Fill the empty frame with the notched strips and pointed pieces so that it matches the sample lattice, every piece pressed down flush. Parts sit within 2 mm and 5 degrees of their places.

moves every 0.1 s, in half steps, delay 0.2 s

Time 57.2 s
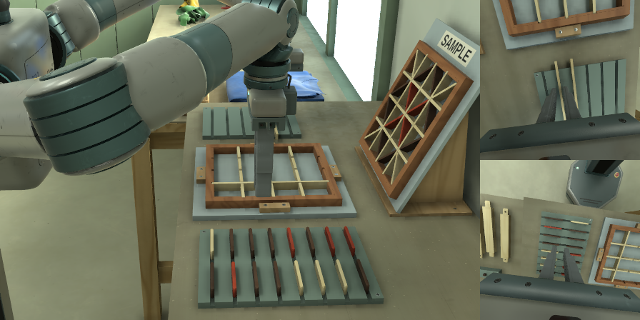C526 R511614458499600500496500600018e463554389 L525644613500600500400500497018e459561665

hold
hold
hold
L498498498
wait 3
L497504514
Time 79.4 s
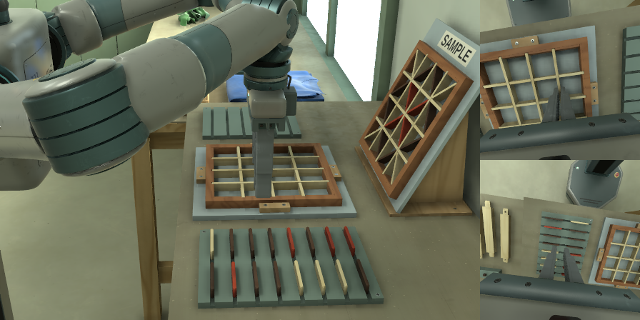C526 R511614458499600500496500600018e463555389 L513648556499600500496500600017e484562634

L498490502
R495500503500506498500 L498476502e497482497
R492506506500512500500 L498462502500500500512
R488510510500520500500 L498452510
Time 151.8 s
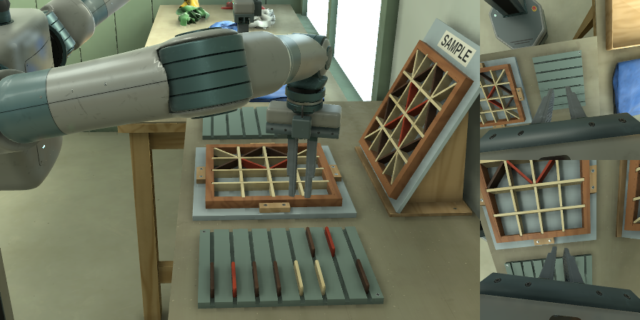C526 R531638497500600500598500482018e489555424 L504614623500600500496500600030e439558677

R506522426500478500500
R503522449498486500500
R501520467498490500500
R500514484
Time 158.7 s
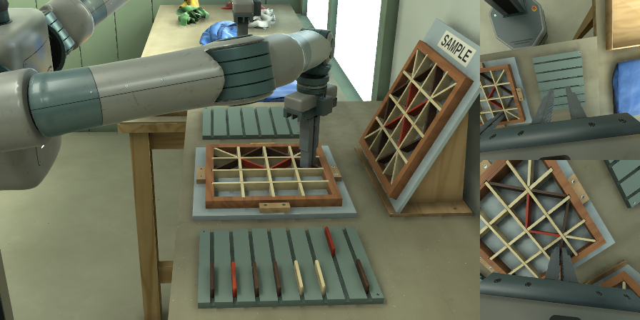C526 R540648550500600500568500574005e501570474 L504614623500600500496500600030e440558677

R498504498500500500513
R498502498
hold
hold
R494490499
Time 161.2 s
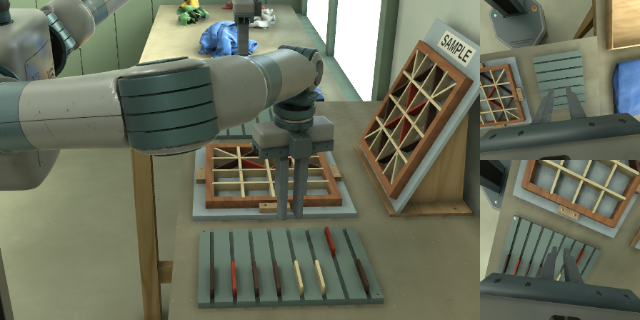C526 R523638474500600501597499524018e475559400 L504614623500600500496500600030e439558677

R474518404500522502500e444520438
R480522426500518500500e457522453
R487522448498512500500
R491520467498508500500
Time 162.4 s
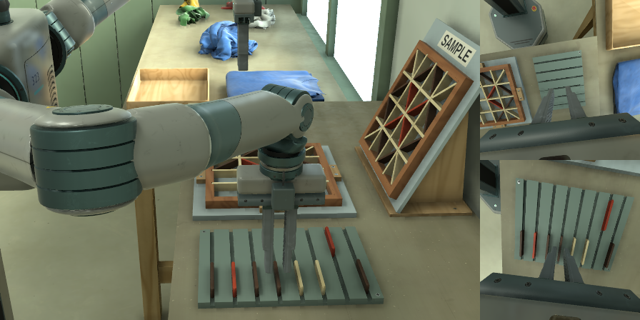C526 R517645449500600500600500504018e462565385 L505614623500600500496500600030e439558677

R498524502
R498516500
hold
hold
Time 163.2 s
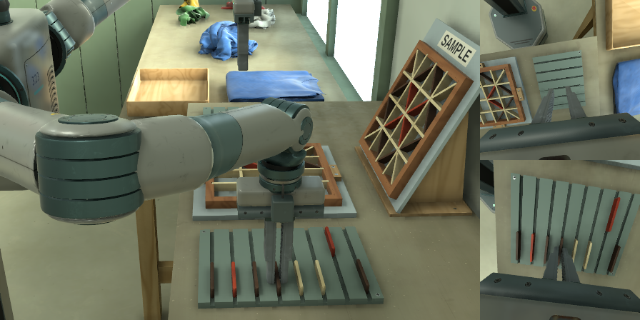C526 R517650449500600500600500504005e463567385 L504614623500600500496500600030e439558677

R498494502
R498478502
R497460503
R495450515500496500500
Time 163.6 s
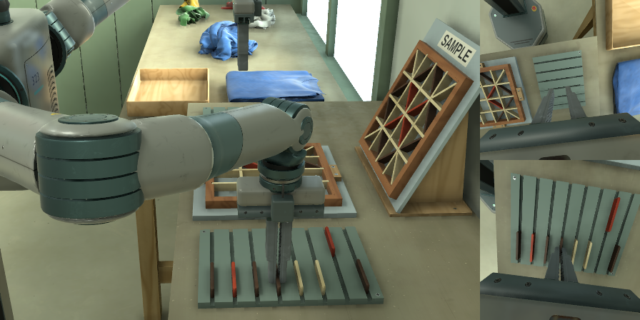C526 R517649449500600500600500504005e463567385 L505614623500600500496500600030e439558677

R489450532500490500500
R483460558500484500500e526472530
R478472581500478500500e537470543
R473482603500472500500e551474557
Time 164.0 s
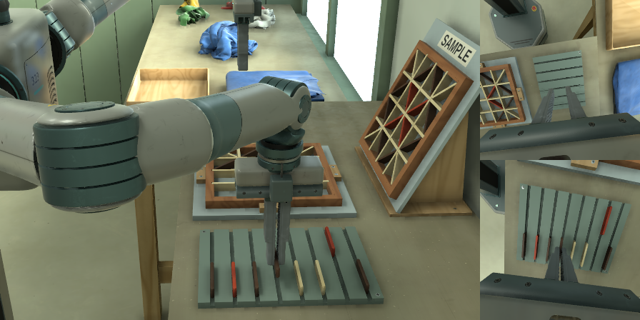C526 R516641454500600500600500509005e464563387 L504614623500600500496500600030e439558677

R469488618500468500500e560476569
R466494626502466500500e564480578
R465496627502466500500e566480589
R463498627502466500500e563484592
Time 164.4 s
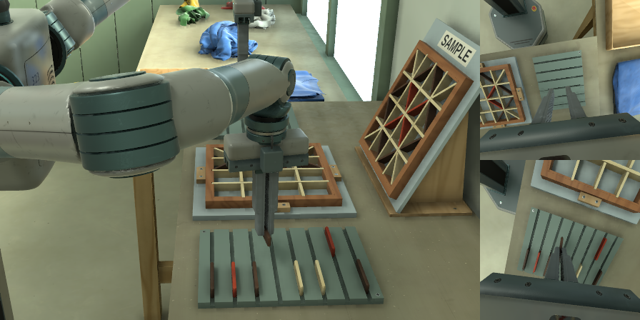C526 R512638470500600500597500524005e471559394 L505614623500600500496500600030e439558677

R465498627502464500500e562484598
R465498627502464500500
R465498627502464500500
R465500627502466500500
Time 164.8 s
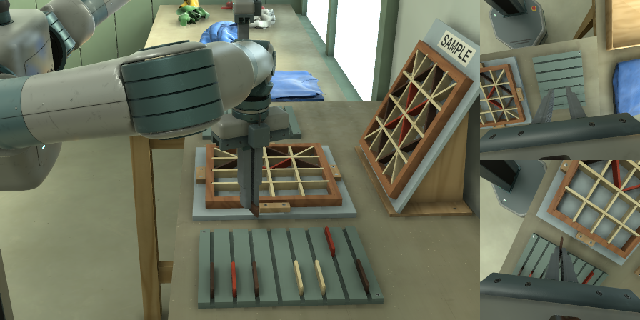C526 R506638493500600500590500544005e482555410 L505614623500600500496500600030e439558677

R466500626502466500500
R467502618502468500500e540498612
R470506606500470500500
R474510586500476500500
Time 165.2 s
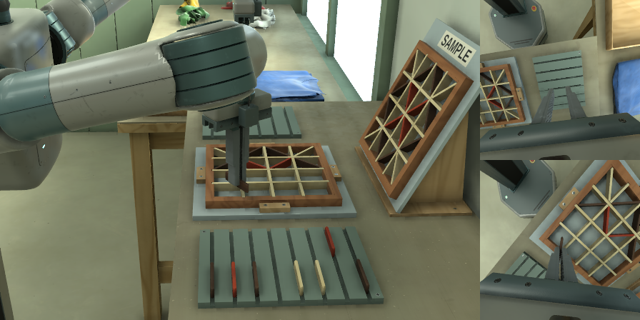C526 R500638515500600500579500561005e491554430 L505614623500600500496500600030e439558677

R478512569502480500500
R486512546502486500500
R491512529
R495508513
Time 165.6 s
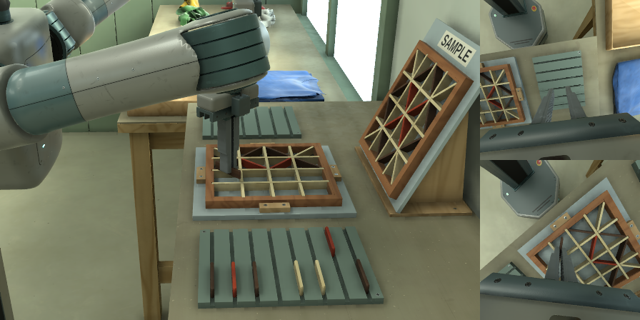C526 R496640530499600500569501572005e496554446 L504614623500600500496500600030e439558677

R497506505
R498502500
hold
hold
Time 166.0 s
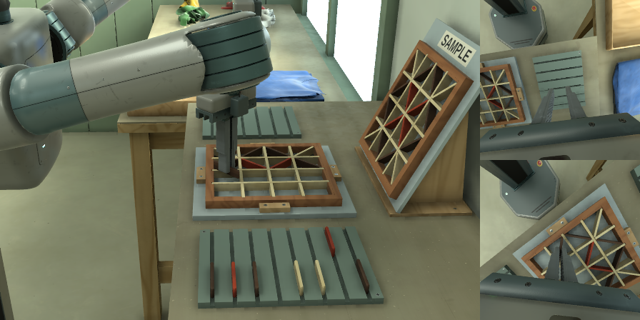C526 R495642533499600500568501574005e497555450 L504614623500600500496500600030e439558677

hold
hold
hold
R499498496
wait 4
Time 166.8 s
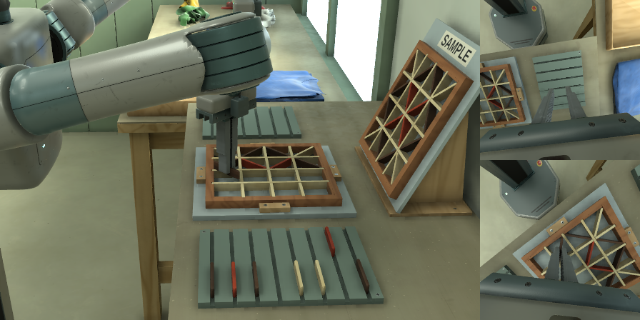C526 R495642533499600500568501574005e497556450 L504614623500600500496500600030e439558677

R496502499500498498500
R497506497
R497512497
R498516498
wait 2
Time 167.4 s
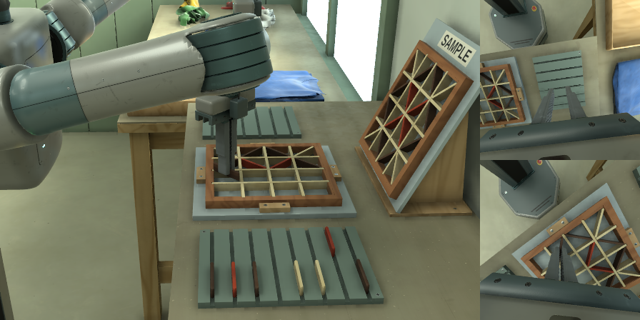C526 R495643533500600500567500574005e497556450 L504614623500600500496500600030e439558677

hold
R497512497
R497520497
R497526497
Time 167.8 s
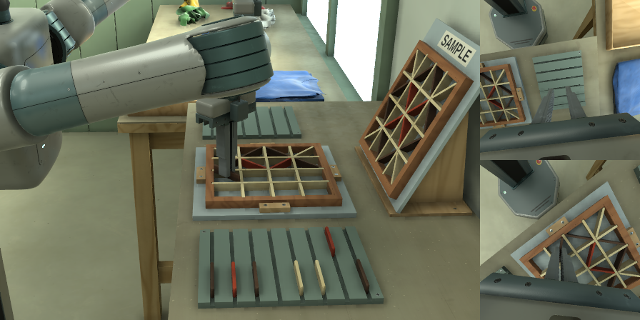C526 R496644533500600500567500574005e497557450 L504614623500600500496500600030e439558677

R496528499
R496528499
R496526499
R497522497
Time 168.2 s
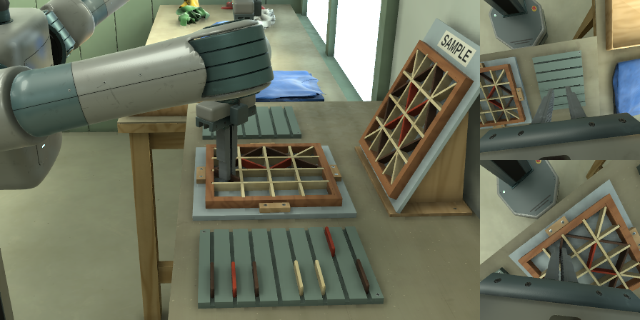C526 R496647533501600500567499574005e498558450 L504614623500600500496500600030e439558677

R497518497
R497520497
hold
hold
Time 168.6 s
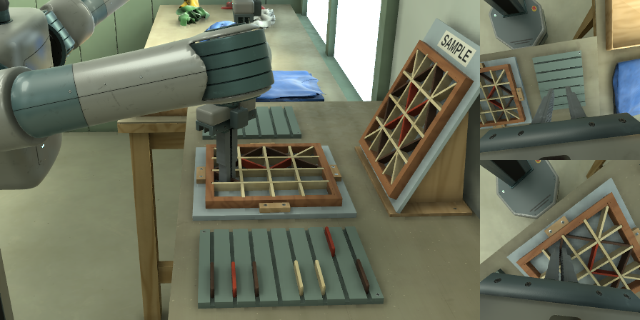C526 R496648533500600500567499574005e498560450 L504614623500600500496500600030e439558677

R497508497e501504504
R497500497500500502513e499496504
R497498497
hold
hold
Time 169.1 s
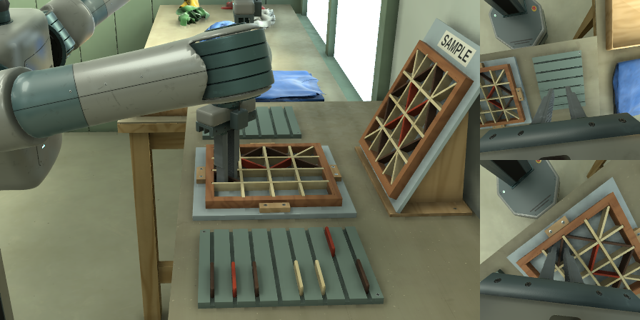C526 R496649533500600500567500574018e498559450 L505614623500600500496500600030e440558677

R496492499
R498478500
R499462496
R498456483500504500500
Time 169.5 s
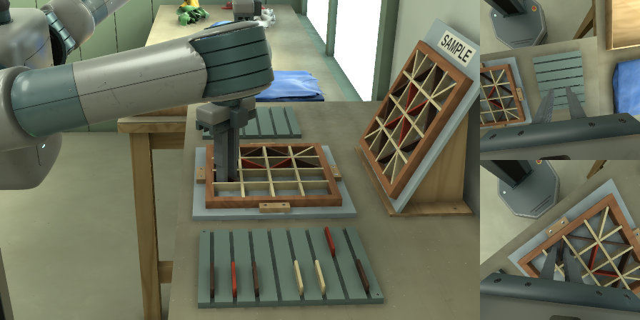C526 R495648533500600500567500574018e498559450 L504614623500600500496500600030e439558677

R500458465500508500500
R500468438500516500500
R502478416500522500500
R503486394500528500500e468490398
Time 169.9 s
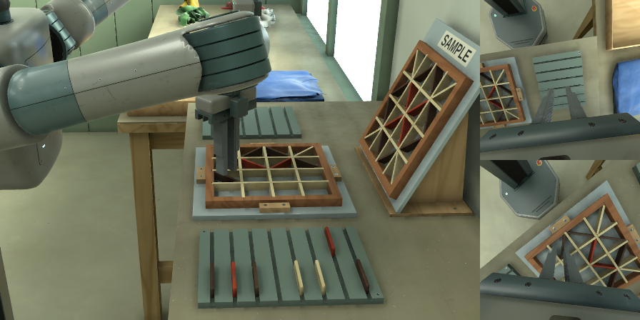C526 R495641529500600500569500572018e496555447 L504614623500600500496500600030e439558677

R504490380500532500500e458494384
R502494371500534500500e451500380
R503496369500534500500e446506383
R503500369498534500500
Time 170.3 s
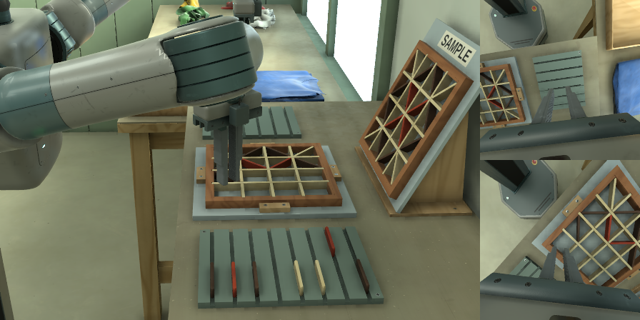C526 R497638511500600501581500559018e491553431 L505614623500600500496500600030e439558677

R503500369498536500500
R503500369498536500500
R503498369500536500500e423520395
R505498370500534500500e418520400
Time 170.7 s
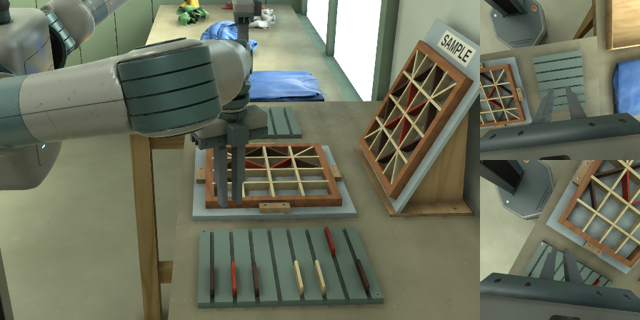C526 R498638489500600501591500541018e481554410 L504614623500600500496500600030e439558677

R502500371498534500500e418522408
R502504380498532500500e423526421
R502510392498530500500
R502518408498524500500
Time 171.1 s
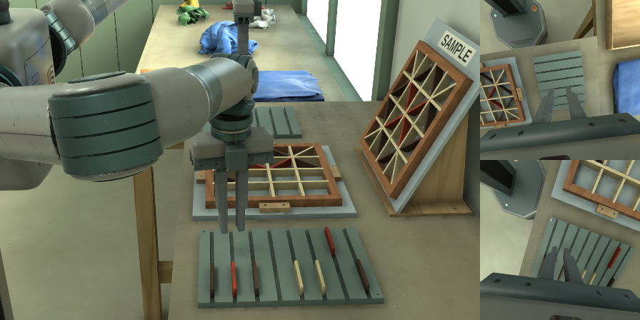C526 R499638467500600501598499521018e467558391 L504614623500600500496500600030e439558677

R502522427498520502500
R501524451500514502500
R501520469500508500500
R499516485
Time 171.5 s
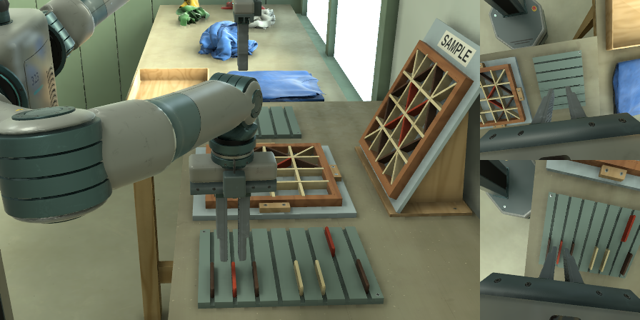C526 R499642451500600500600500507018e455563380 L504614623500600500496500600030e439558677

R497508493
hold
R498500500
hold
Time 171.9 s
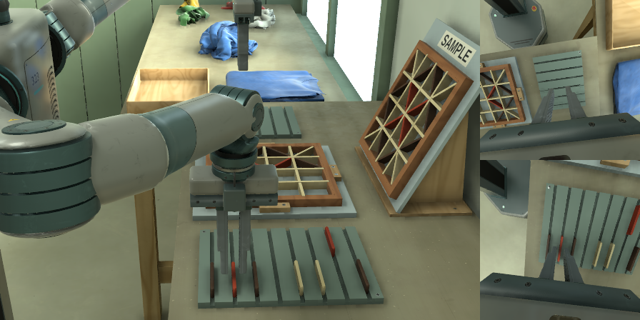C526 R499645448500600500600500504018e453566378 L504614623500600500496500600030e439558677

hold
hold
hold
R500498502
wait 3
R498510502
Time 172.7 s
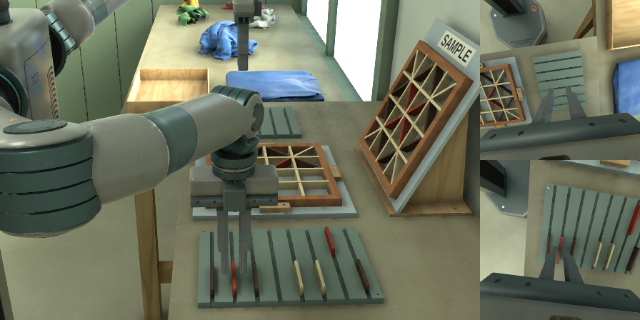C526 R500645449500600500600500504018e453566378 L505614623500600500496500600030e439558677

R498522502
R498528502
R498524500500502500500
R498514500
R498506500
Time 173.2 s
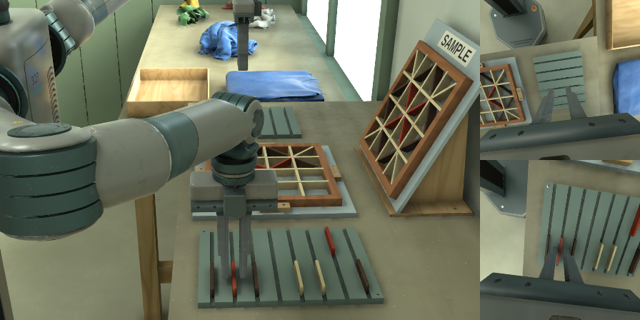C526 R499648449500600500600500504018e454568378 L505614623500600500496500600030e439558677

hold
R498500500500500500482
hold
hold
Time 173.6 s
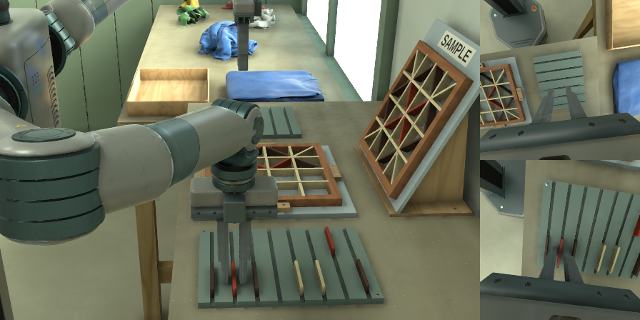C526 R500650449500600500600500504018e454568378 L504614623500600500496500600030e439558677

R498498500
R498494500
R498478500e501486504
R500460502e501478506
R500450516500504500500e508468512
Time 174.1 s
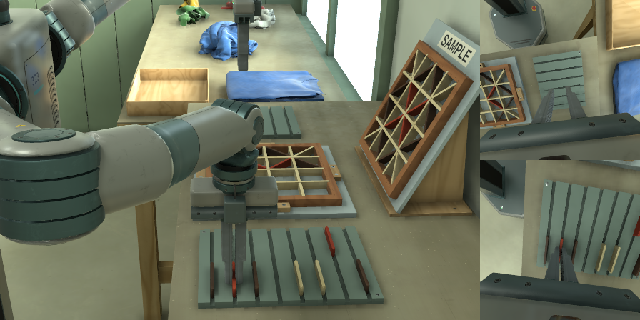C526 R499650449500600500600500504005e454568378 L505614623500600500496500600030e439558677

R503452533500508500500e523470524
R505460561498516500500e546466541
R508472582500522500500e563464559
R511482605500528500500
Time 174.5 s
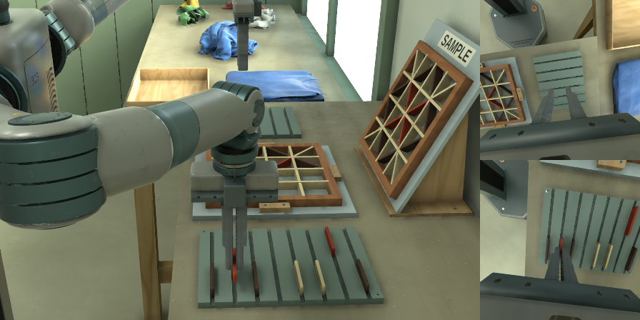C526 R500642452500600500600500501005e457562381 L504614623500600500496500600030e439558677

R514488620500530500500
R515492626500532500500
R516496631502534498500e585474607
R514498630502534498500e577474612
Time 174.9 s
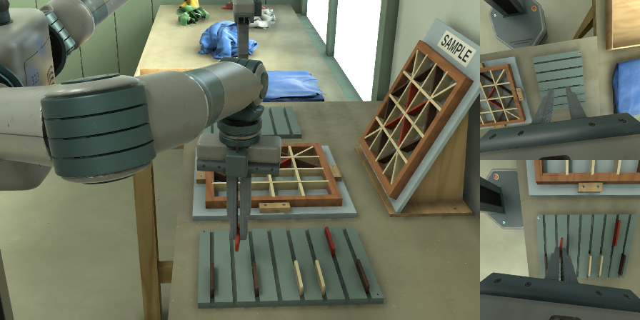C526 R502639470500600499599500484005e471556396 L505614623500600500496500600030e439558677

R516498629502534498500e571476614
R514498628502534498500e565480621
R516498629502536498500
R516498629502536498500
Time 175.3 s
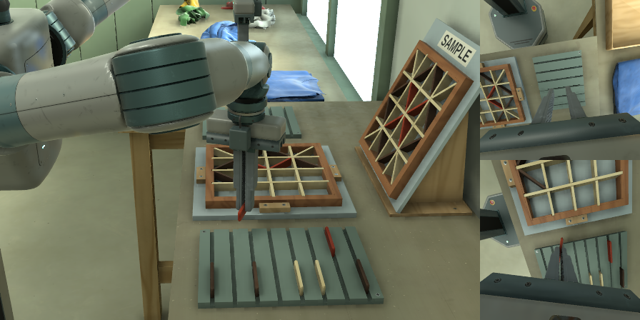C526 R505638490500600499594500467005e481552411 L505614623500600500496500600030e439558677

R515500626500534500500
R512502620500532500500
R512506609502528498500e531498609
R510510590502524498500
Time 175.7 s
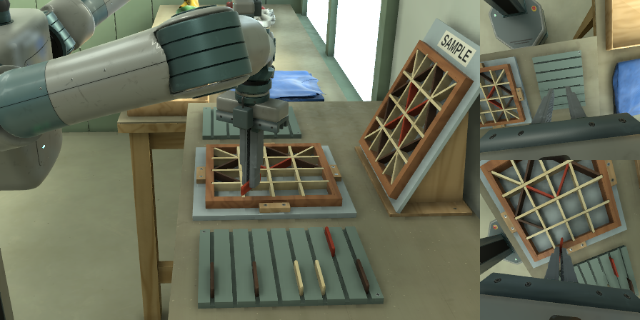C526 R508638513500600499585500447005e490550432 L505614623500600500496500600030e439558677

R507512569502518498500
R504512546500514498500
R502512529
R501508515
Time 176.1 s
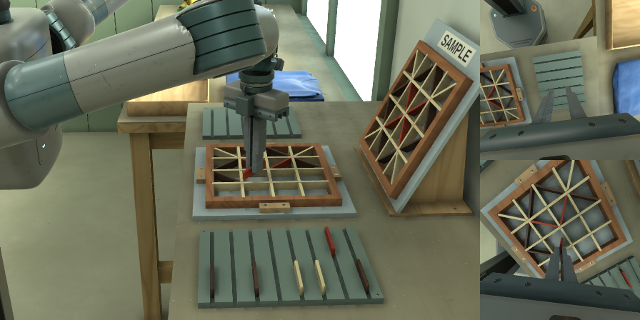C526 R510640530499600500576500435005e495549449 L504614623500600500496500600030e439558677

R499506504502502500500
hold
hold
hold
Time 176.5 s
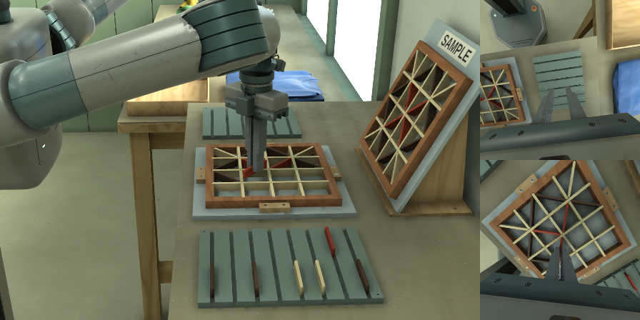C526 R510642534500600500573500432005e496551453 L504614623500600500496500600030e439558677

hold
hold
hold
R499498496
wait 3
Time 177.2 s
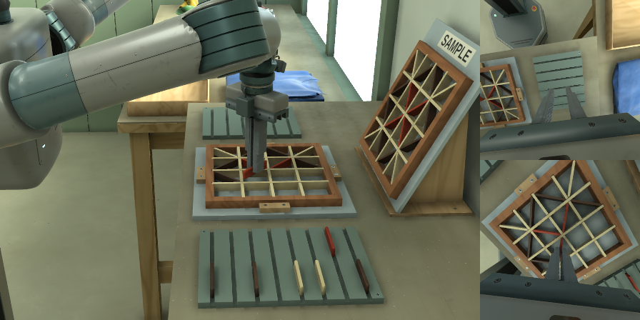C526 R510642534500600500573500432005e496551453 L504614623500600500496500600030e439558677

R497500497
R497504497
R498510498
R498514498
R498512498
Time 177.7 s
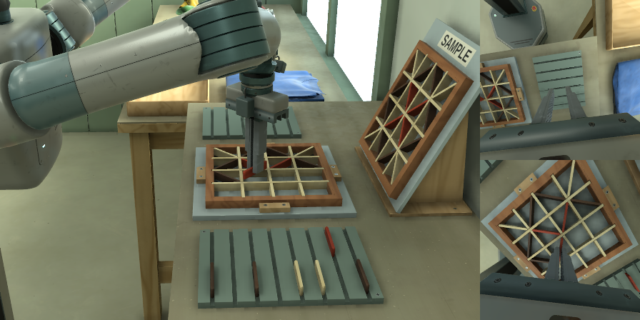C526 R510643533500600500573500432005e496551453 L504614623500600500496500600030e439558677

hold
hold
hold
R497510497
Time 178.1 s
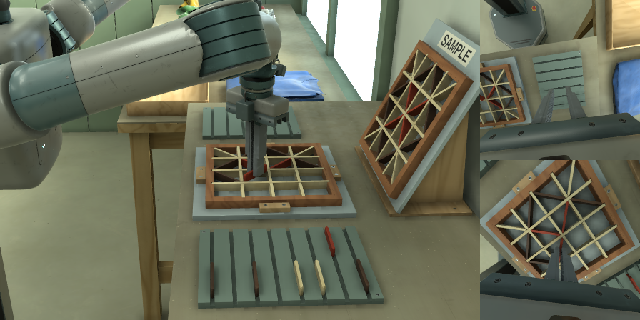C526 R511644533500600500573500432005e496552453 L504614623500600500496500600030e439558677

R497518497
R497524497
R497524497
R497524497
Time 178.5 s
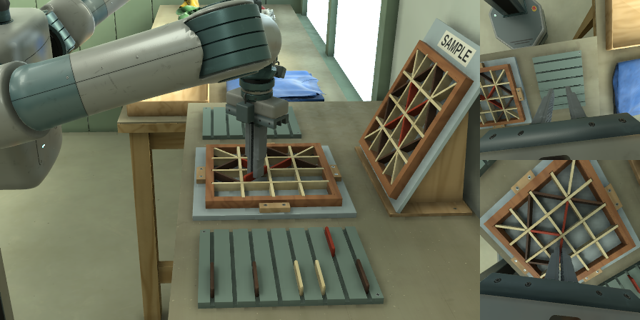C526 R511646533500600500573500432005e497553453 L504614623500600500496500600030e439558677

R497522497
R497518497
R498518498
hold
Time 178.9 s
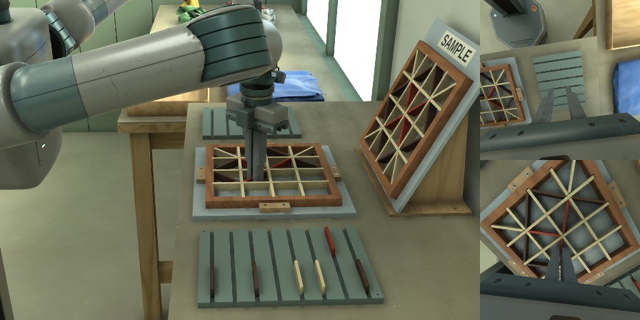C526 R510648533500600500573500432005e497554453 L504614623500600500496500600030e439558677

hold
R497508497
R497502497500500500513
R497500497
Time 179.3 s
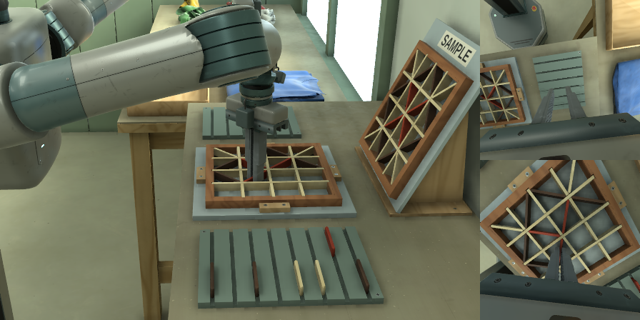C526 R510648533500600500573500432005e497554453 L504614623500600500496500600030e440558677

hold
hold
R498492500
R498478498
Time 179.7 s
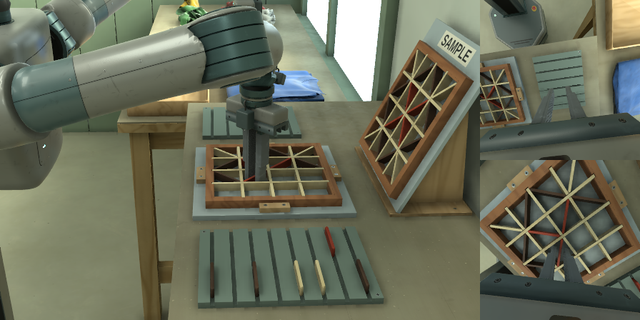C526 R510649533500600500573500432018e497555453 L505614623500600500496500600030e440558677

R501462496500498500500
R506454483500494500500
R514456466500488500500
R527466443500480500500
